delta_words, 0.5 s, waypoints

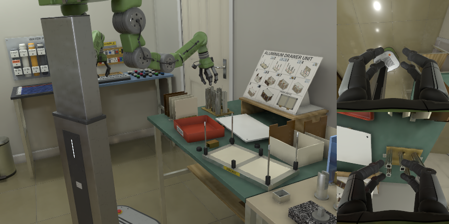R 220 406 1812, 20 98 8, -49 3 87, 36, tips 18 -26 147, 18 26 147, -18 26 147, -18 -26 147. L -474 383 2107, 0 100 0, 95 0 32, 40, tips 18 28 147, 18 -28 147, -18 -28 147, -18 27 146. Base. Camera 621, -2 30 95, 100 6 0

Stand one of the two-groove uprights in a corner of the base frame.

R right 1 near 1 tipaway 0 open 1t500500500i500500500m500500500r500500500 L right 1 up 1 near 1 tipaway 0 close 1t500500500i500500500m500500500r500500500 B521535523
